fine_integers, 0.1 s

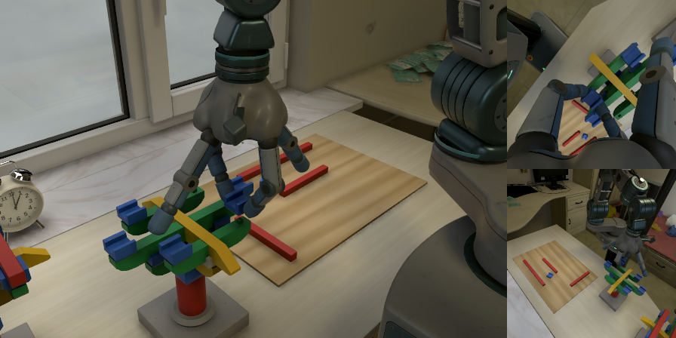R 347 233 231, -1 4 -100, 100 -1 -1, 25, tips 0 -22 157, 119 0 142, 0 22 157, -116 0 145. Base. Camera -33 565 568, 63 -59 -51, -68 -73 1
34692,23317,23058,-22025,-21877,-330,2528,0,-2188,15733,11950,0,14225,0,2240,15718,-11583,0,14507,0,0,0

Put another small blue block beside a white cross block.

34598,23358,22452,-21874,-21938,-492,2125,0,-1966,15742,11936,0,14250,0,2019,15581,-11575,0,14514,3,2,-5
